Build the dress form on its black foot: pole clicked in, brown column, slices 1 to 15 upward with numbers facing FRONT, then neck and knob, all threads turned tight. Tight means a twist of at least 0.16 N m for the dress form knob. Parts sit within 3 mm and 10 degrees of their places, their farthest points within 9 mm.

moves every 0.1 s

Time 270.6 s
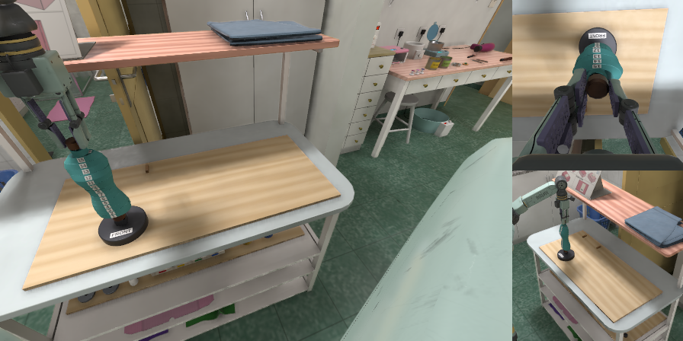C539 R411559350500600500402500479026e413539269 E457540

R500500500500556500500e500499501
R500500500500556500500e500500501
R500500500500555500500e500501501
R500500500500556500500e501499500
R500500500500556500500e501499500
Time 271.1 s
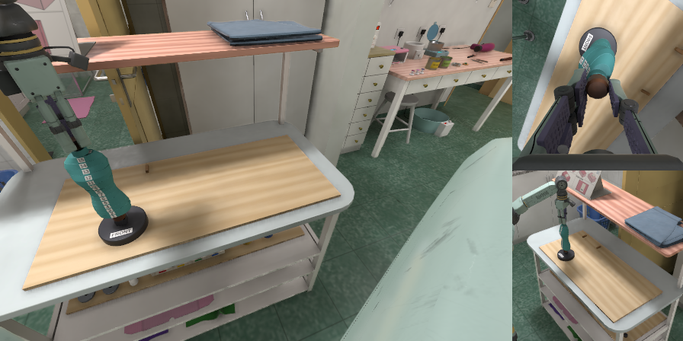C539 R411559350500600500432500574026e414539269 E457540

R500500500500556500500e500500500
R500500500500498500500e500500500
hold
hold
hold
hold
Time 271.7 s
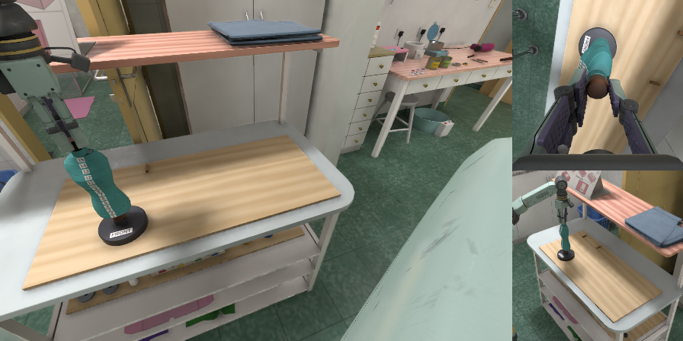C539 R411559350500600500439500579026e414539269 E457540

R500500500500503500490
R500500500500508500500
R500500500500514500500
R500500500500519500500e500500500
R500500500500520500500
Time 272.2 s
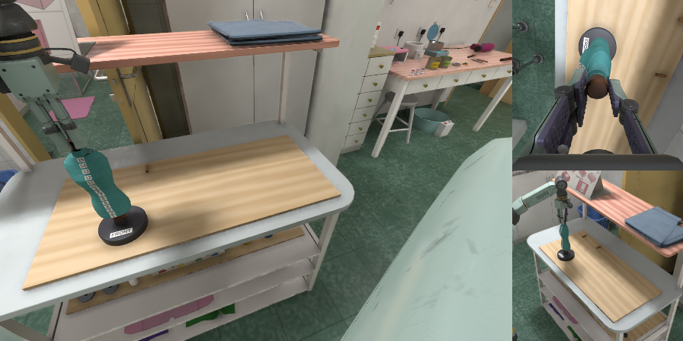C539 R411559350500600500454500589026e413539269 E457540

R500500500500520500500e501498500
R500500500500516500500
R500500500500512500500
hold
R500500500500503500500
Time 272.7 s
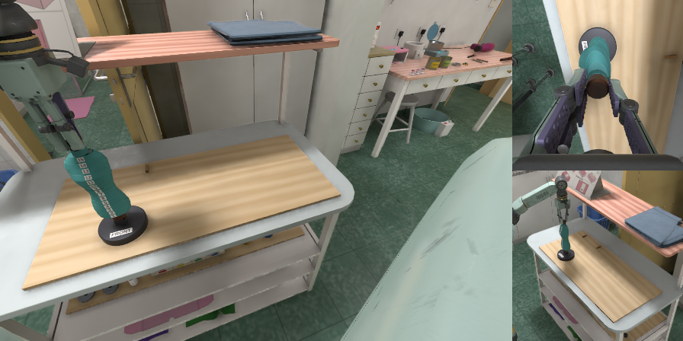C539 R411559350500600500477500597026e414539269 E457540

hold
hold
R500500500500501500510
R500500500500501500508
hold
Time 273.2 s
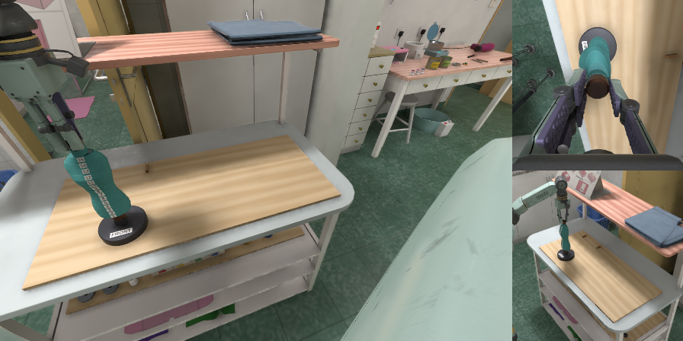C539 R411559350500600500478500597031e413539269 E457540

hold
R500502500500499500500
R500504500500496500500
R500506500500495500500
R500506500500495500500
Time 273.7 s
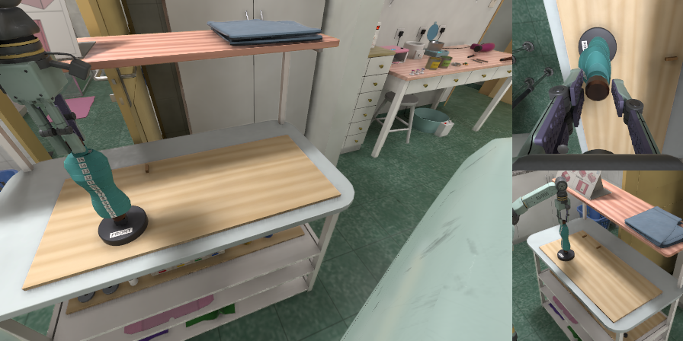C539 R411561350500600500474500596034e413540269 E457540

R500504500500496500500
hold
hold
R500500500500500500490
hold
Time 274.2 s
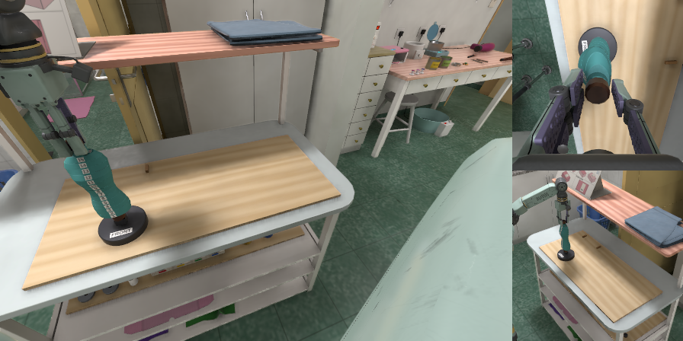C539 R411562350500600500470500595033e413540268 E457540

hold
hold
R500500500500500500507
hold
hold
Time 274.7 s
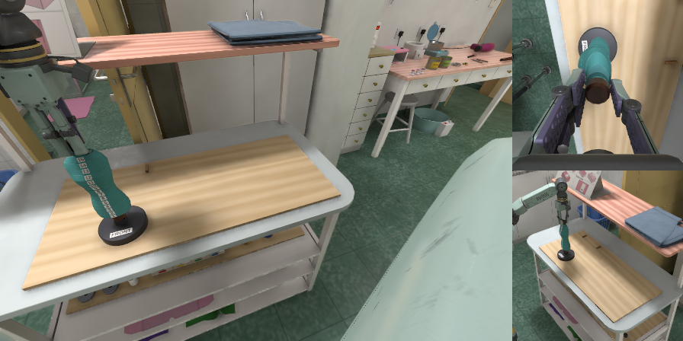C539 R411562350500600500470500595034e413540268 E457540

hold
R500500500500498500500
R500500500500490500500
R500500500500480500500
R500500500500468500500
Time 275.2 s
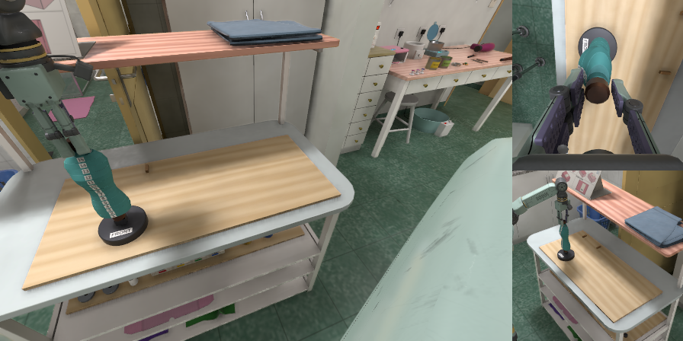C539 R411562350500600500450500587034e413539268 E457540

R500500500500459500500
R500500499500455500500
R500500499500453500500
R499500500499453500500
R499500500500455500500
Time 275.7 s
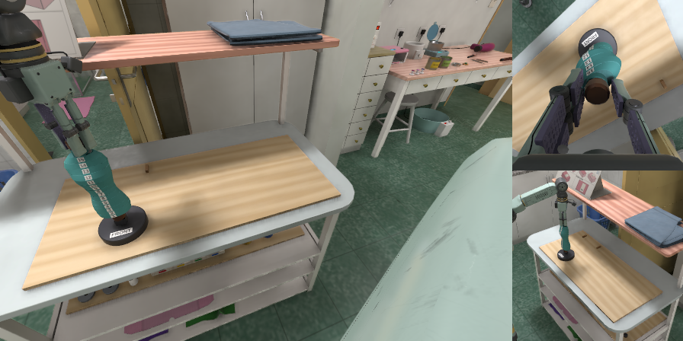C539 R411562350500600500404500527034e415534266 E457540

R500500500500464500500
R500499499500474500500
R501499500500486500500
R500500500
hold
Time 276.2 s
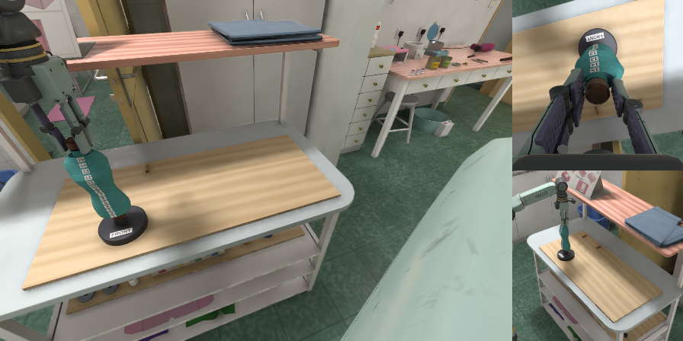C539 R411562350500600500401500487034e417531265 E457540

R500500500500501500490
R500500500
R500500500500500500500
hold
hold
R500500500500500500496
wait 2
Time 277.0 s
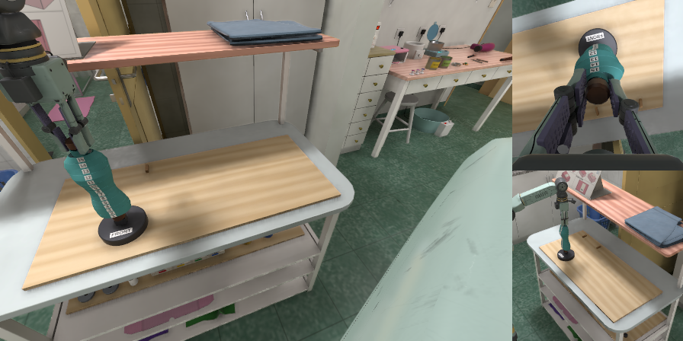C539 R411562350500600500401500487026e417531265 E457540

R500500500500500500515
hold
hold
hold
hold
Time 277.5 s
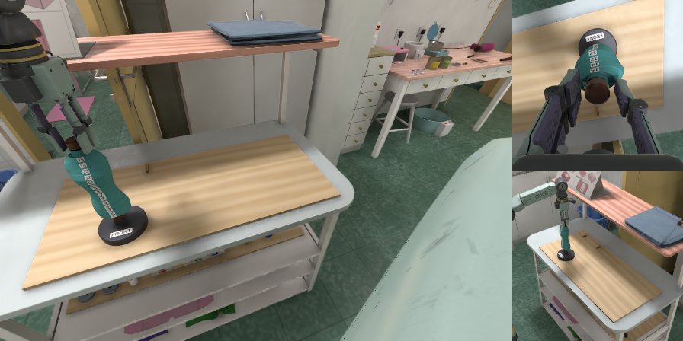C539 R411562350500600500401500487042e417531265 E457540

hold
R500496500
R500490500
R501483500
R502478498
R506478491500498500500
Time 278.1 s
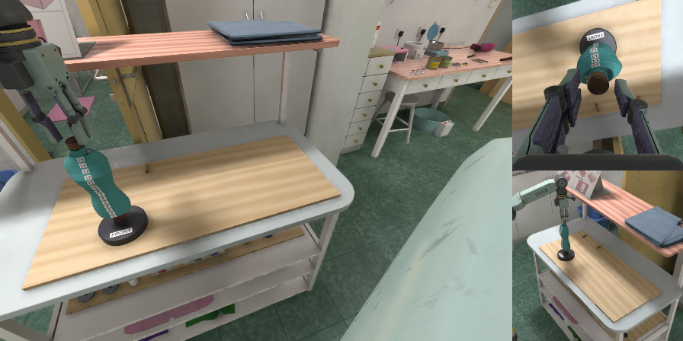C539 R411555349500600500401500487042e419529266 E457540

R515482481500496500500e499495486
R521496474502499500523e491502472
R522516473505504500500e486510459
R520520474503505500500
R516506477498502499500
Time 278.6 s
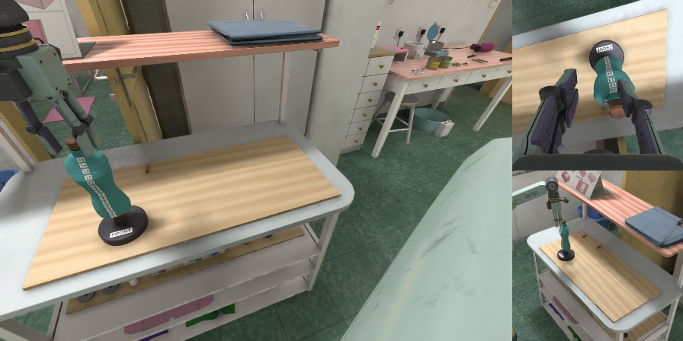C539 R421556337499600504401500488053e416530251 E457540

R512495483496500499500
R507495490496499499500
R502499496
R500501499499499500500
hold
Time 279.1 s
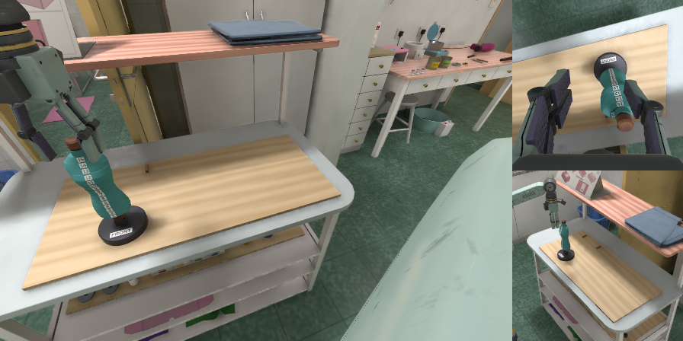C539 R424554332500600500401500487065e416528249 E457540

hold
hold
hold
hold
hold
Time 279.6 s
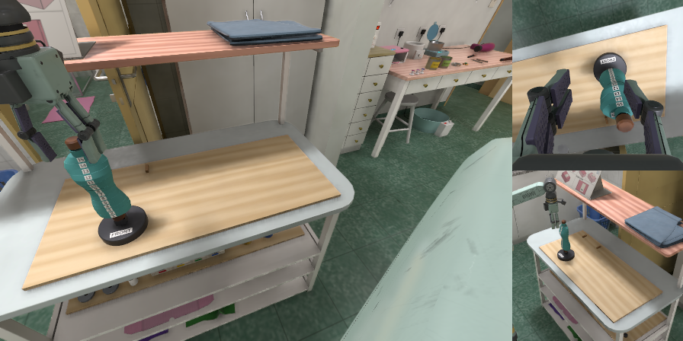C539 R424554332500600500401500487065e416528249 E457540

hold
hold
hold
hold
hold
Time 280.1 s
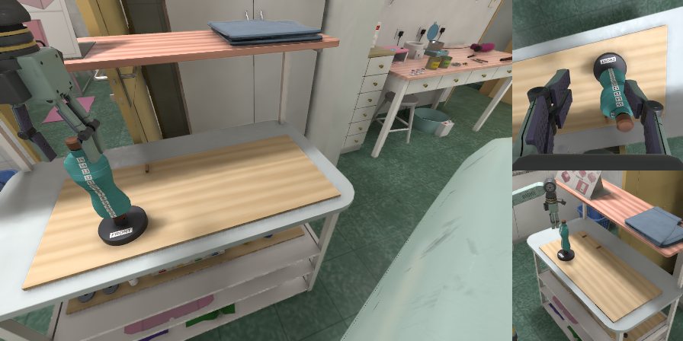C539 R424554332500600500401500487065e416528249 E457540

done
